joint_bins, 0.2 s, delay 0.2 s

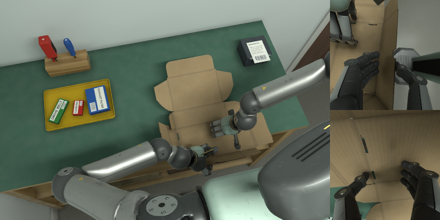R joints 82 25 -125 113 -51 -34 82, 418 -100 843, 24 6 -97, 1 100 6, 74, tips 0 -47 145, 23 45 146, 0 45 147, -23 45 147. L joints 43 48 -88 127 -40 -32 138, 294 15 877, 6 -55 -83, -100 -2 -6, 30, tips 0 26 145, 23 -21 147, 0 -21 147, -23 -21 147. Torso joints 846. Base. Camera 48 245 2004, 40 -9 -91, -22 -98 0

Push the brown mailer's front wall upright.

128 128 128 128 128 128 128 120 128 128 128 128 128 128 128 128 128 128 128 128 128 128 128 128 128 128 128 0 128 115 122 128 135 125 128 134 125 128 135 125 128 128 128 128
